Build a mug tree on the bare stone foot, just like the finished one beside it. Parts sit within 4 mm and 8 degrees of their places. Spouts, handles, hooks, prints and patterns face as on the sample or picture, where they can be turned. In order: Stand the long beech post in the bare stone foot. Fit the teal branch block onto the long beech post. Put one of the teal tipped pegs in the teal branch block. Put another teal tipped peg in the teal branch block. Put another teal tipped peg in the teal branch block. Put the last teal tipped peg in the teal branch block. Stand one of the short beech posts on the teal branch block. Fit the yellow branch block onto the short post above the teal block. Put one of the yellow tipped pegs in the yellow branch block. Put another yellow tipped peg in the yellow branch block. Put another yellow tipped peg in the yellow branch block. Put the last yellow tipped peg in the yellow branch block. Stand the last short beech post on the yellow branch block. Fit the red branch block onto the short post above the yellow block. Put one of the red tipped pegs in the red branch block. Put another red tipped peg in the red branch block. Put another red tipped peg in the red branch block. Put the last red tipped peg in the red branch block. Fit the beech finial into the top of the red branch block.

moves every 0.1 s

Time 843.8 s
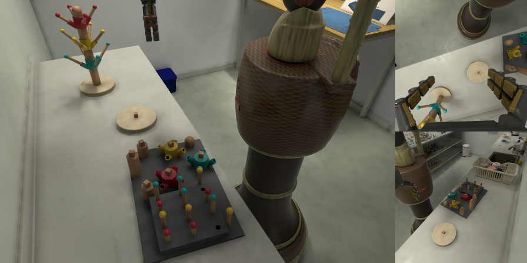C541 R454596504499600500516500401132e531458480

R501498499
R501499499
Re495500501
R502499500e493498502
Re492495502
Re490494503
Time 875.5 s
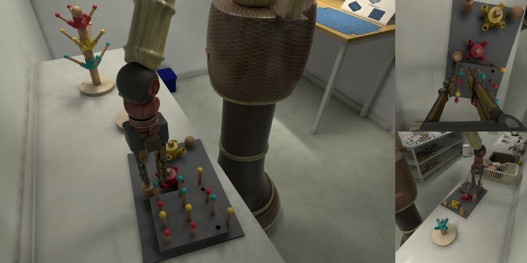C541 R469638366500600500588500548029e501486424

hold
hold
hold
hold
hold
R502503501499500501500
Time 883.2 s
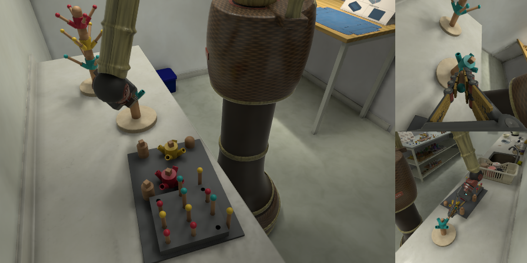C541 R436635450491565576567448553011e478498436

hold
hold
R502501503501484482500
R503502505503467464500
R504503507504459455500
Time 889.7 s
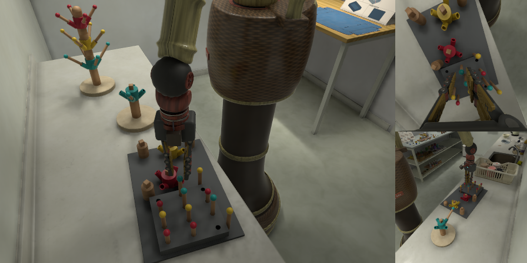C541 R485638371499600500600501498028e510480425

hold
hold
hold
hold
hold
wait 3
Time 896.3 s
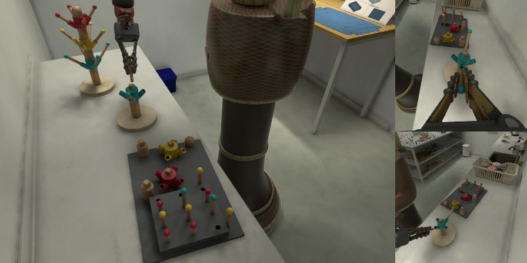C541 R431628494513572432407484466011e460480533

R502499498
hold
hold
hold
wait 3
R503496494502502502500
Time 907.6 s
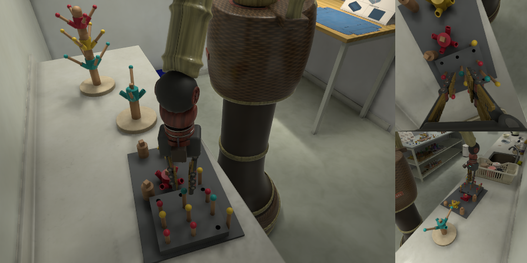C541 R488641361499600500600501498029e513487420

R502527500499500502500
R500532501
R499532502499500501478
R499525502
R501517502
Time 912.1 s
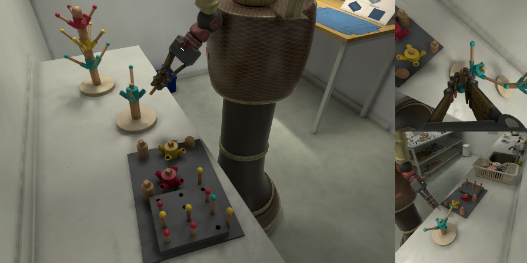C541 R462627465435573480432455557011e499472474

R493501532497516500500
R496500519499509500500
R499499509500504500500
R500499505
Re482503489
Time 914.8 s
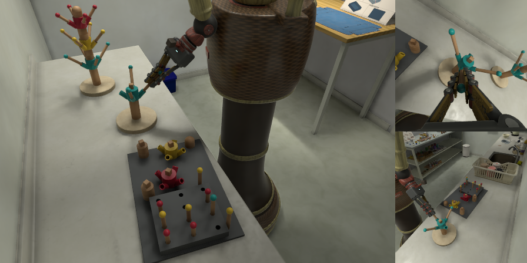C541 R454630474429569484441455567011e489479477

R499503499533470506500
R499502499541462508500
R500503499543460508500
R500503499543460508500
R499502499543460507500
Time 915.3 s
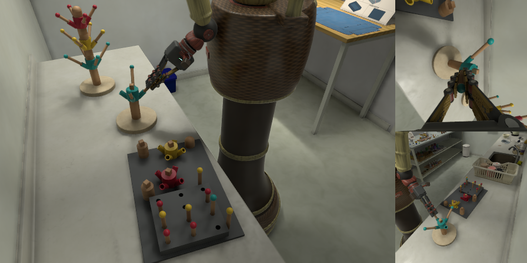C541 R454632472428568488437428472011e488482471

R499501500543459507500
R499500501544459507500
R500500501544459507500
R500500501538465505500
R501500501509493501500
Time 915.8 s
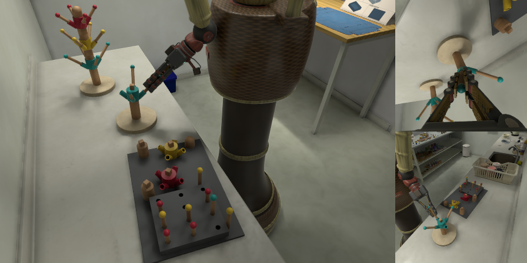C541 R453633472428568489484468407011e485484468

R501500500477523497500e502500498
R501500499459539494500
R500499499456543494500
R500499500456543494500
R500499500456542495500
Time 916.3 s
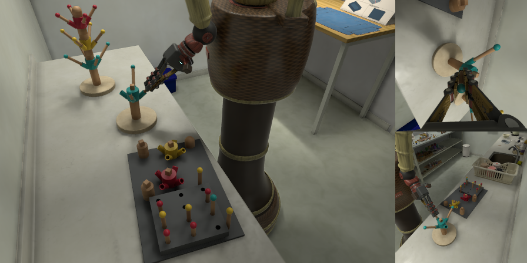C541 R453634471428569491435428474011e488483468

R499500500456541495500
R499499500459539495500
R500499501473525497500
R500499501489510499500
hold
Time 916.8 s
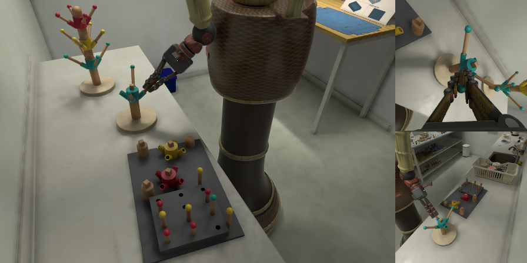C541 R452634471428568490434435538011e491483470

hold
R499500502518482502500
R498501502535465505500
R497502502543457506500
R497502502543457506500
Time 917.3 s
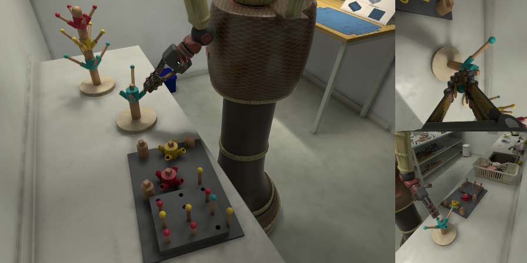C541 R451635471428568489436428472011e488484470

R497502502544458506500
R498501502544459506500
R499501501544459506500
R499501501541461505500
R499502501527475503500
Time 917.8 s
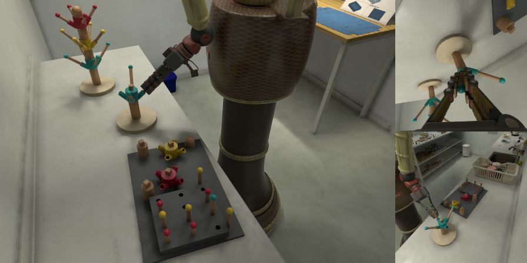C541 R451635471427568489486469406011e484485469

R500502502511490501500
Re494502499
hold
R500501501
hold
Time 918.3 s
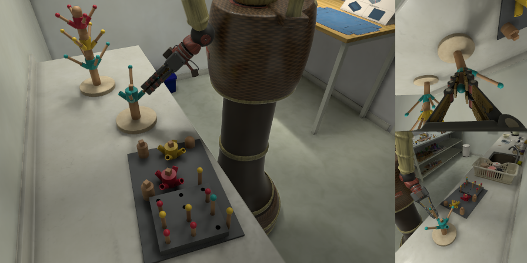C541 R451635472427567489495478402011e484486468

R500500501500501498500
R500498501500501497500
R500497501500501496500
R501496501499501496518
hold
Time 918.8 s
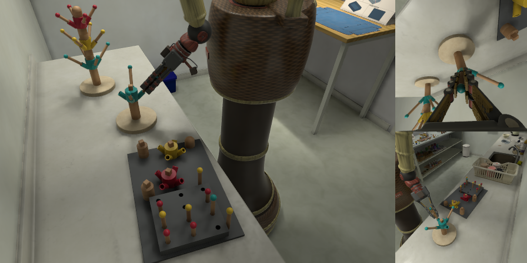C541 R450634471430571490493479403011e484482469

hold
hold
hold
hold
hold
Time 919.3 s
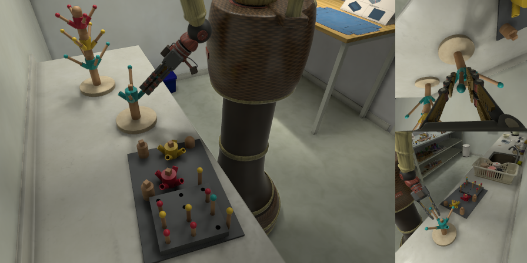C541 R450634471430571490492479403029e484482469

hold
R502498501
R506494502
R511488502
R516482503
R520479503
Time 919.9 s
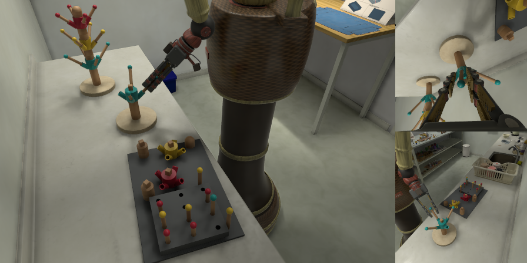C541 R454630472431571490492479403029e487478469

R522478504
R520478503
R514480500499499500500
R507481496499497499500
R501477489501495498500
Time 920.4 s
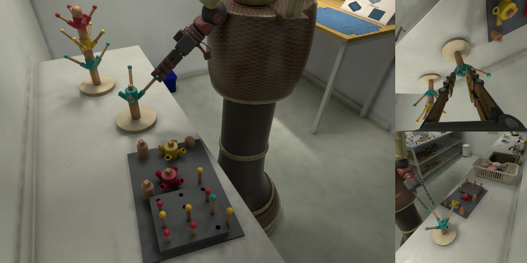C541 R463620472431572488494478403029e494468468

R497471480502492497500
R497465467504487495500
R499463457505482492500
R504468449505478491500
R509478447505475490500
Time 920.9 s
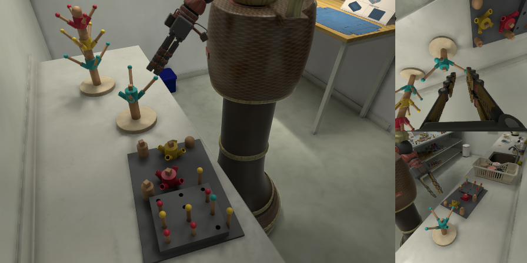C541 R462604454443579478517485403029e506445473

R516492443506471489500
R521501440508467490500
R527511439511464492500
R531516440514463494500
R534520442515462496500
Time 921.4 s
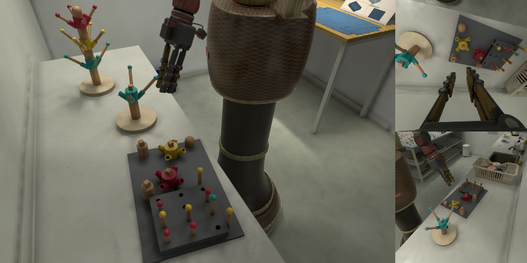C541 R474606423472591470566495425029e511441465

R535522444515461497500
R536523445515460497500
R535522444515461498500e509528452
R535520443514462498500
R537519441512463498500
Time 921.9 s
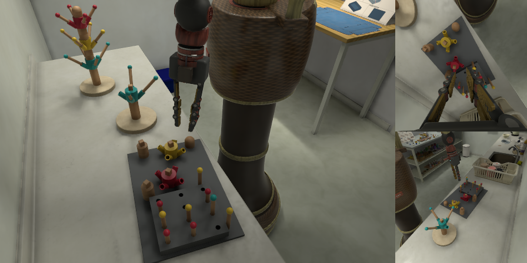C541 R491618394492599486599506484029e515453442

R534516440510465497500
R531515441509468497500
R526514444507473497500
R521516449505479497500
R515521460503484498500
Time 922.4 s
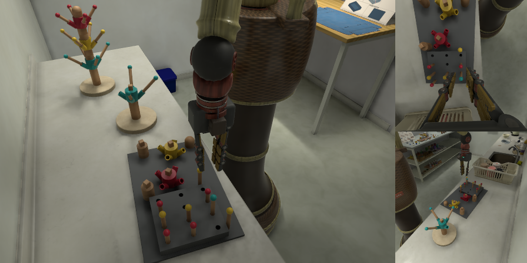C541 R505626366499600500594501533029e523470422

R510525472500488499500
R505523486499492500500
R502517496498496500500
R501509501
R500503502
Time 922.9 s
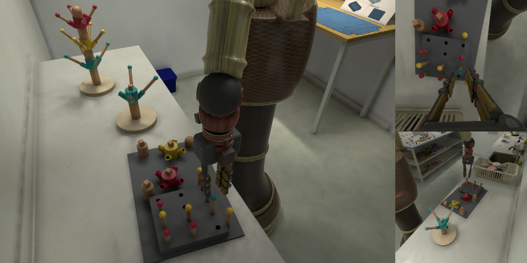C541 R509637356500600502588499548029e524482415

hold
hold
hold
hold
hold
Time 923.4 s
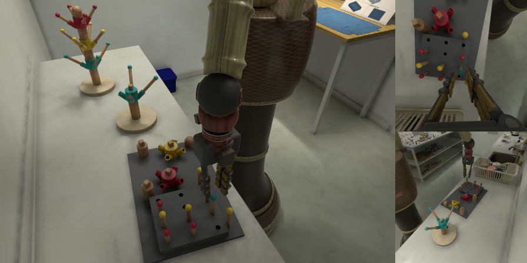C541 R508638356500600501588499548029e524482415

hold
R501504501499499501500
R500511500498499502500
R500522500498500502500
R500528500498500502500
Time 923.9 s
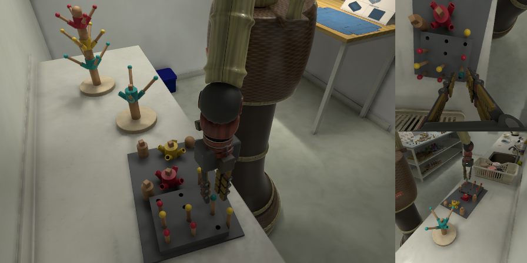C541 R508644355498600499588502548029e524486414

R500534502
R500533501499500500478
R500527502
R500518501
R501508501
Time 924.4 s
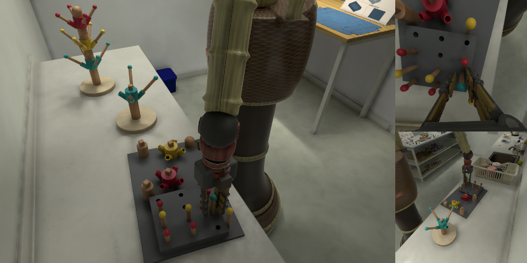C541 R508659355498600498588502548025e523499410

hold
hold
R501498502500500501486
hold
hold
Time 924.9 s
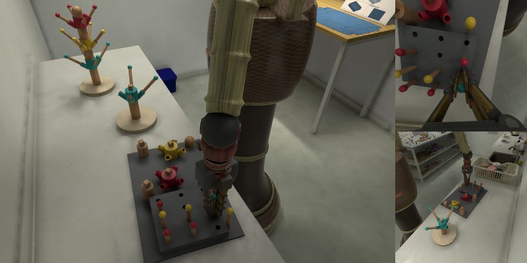C541 R508659355497600498588503548012e523499410

hold
hold
hold
R501491501
R501483501
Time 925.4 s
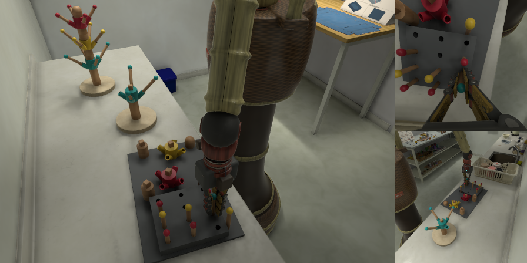C541 R508658355497600498588503548011e523499410

R500475501
R499470502500501499500
R495464502500503499500
R489460504500506498500
R480462509501508498500
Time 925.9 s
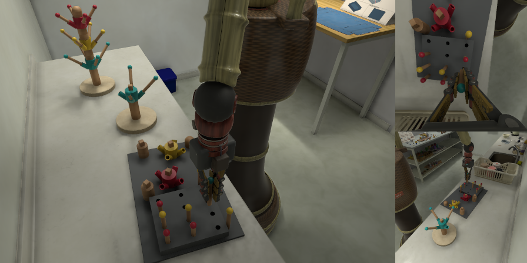C541 R506643356498600498590502544011e522485414

R469467515503510498500
R459475524505513497500
R453482532507516497500
R450489540509519496500
R450492544510521496500
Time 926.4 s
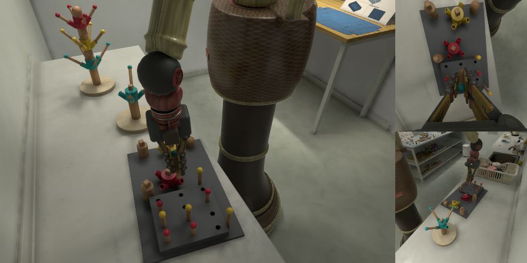C541 R481631370506600508598493516011e508478422

R452496547510522495500
R454498549511523495500
R455500552512524495500
R456500553513525494500
R457500553513525494500
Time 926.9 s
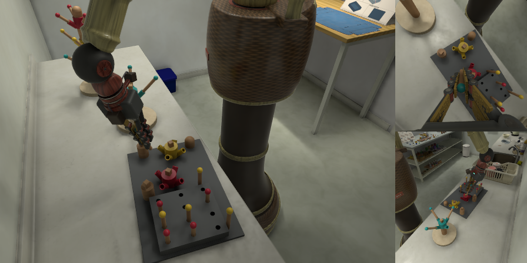C541 R456631396523595522594483471011e486483432

R458501554513525493500
R459500555512525493500
R460499556512524493500
R461497555512522493500
R462497555512521492500
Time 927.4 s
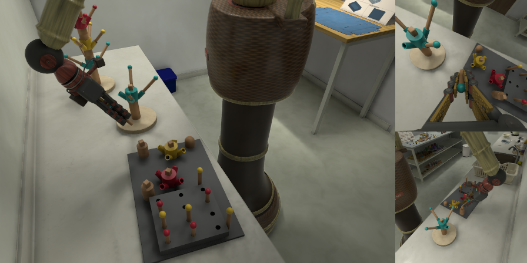C541 R436632421544586526573482434011e464495447

R462496556510520492500
R463495557509519492500
R465493556507517493500
R468492555505515493500
R473491551503512494500
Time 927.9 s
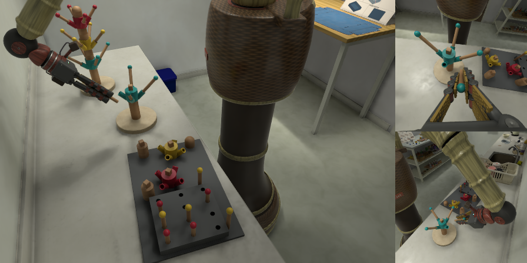C541 R415629452565574518542484411011e448509468

R479493545501509496500
R487495532500505498500
R494496520500503499500
R499497509
R500498504
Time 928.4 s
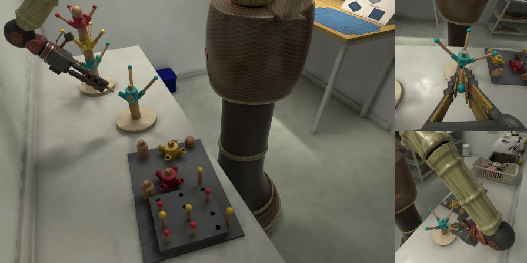C541 R409627464569571513535484408011e443513479

hold
hold
hold
hold
hold
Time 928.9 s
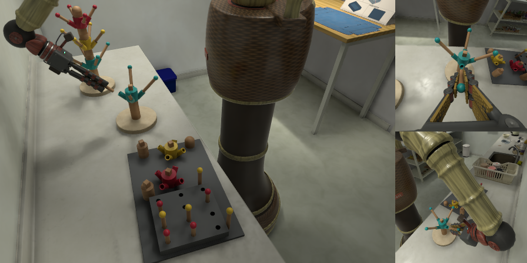C541 R409628465569572513535484408011e443513480

hold
hold
hold
R502498501
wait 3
R508496503499501501500
R513495505498501502500
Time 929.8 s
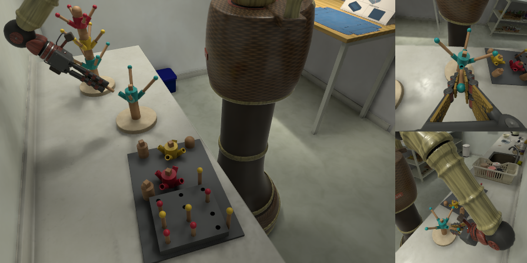C541 R410628465568572513535483408011e443512480

R514498505
R511503503
R508507502
R505507501498497499500
R504505501483483497500
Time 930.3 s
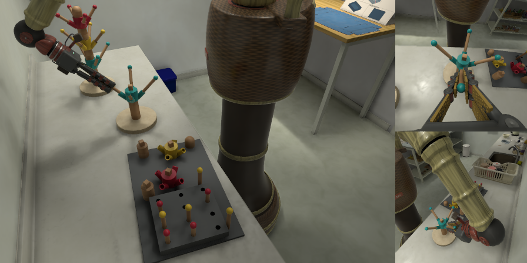C541 R414630466568573512536482408011e444509480

R504504501468468494500
R504504502459459492500
R505506502457457492500
R505507502456457493500
R505503501456458492500
